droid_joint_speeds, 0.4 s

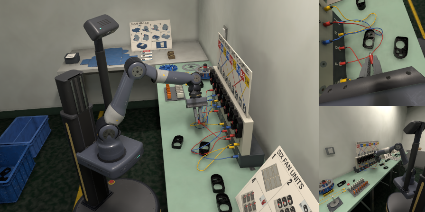R joints -51 36 71 -33 82 108, 454 301 112, 36 -42 -83, -76 -65 0, 11. Torso joints 355. Base. Camera 1049 -874 956, -51 70 -49, 83 56 -6

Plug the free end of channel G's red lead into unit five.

[-0.05, -0.22, 0.25, -0.12, -0.57, -0.80, 1.00, 0.000, 0.000, 0.000, 0.000]
